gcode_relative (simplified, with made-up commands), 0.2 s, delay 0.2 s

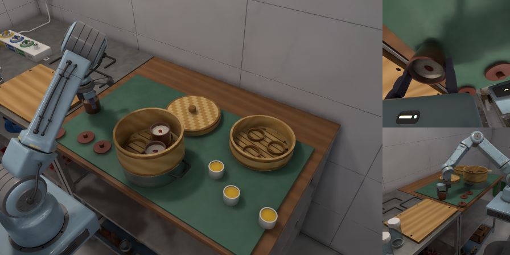R 505 248 54, 9 -3 -100, -40 -92 -1, 65. Camera -89 -676 865, 59 44 -68, 58 -81 -3

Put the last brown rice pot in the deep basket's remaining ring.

G91 G1 X-9.0 Y-25.0 Z30.0 A-0.1 B0.0 C-2.3 S55.0
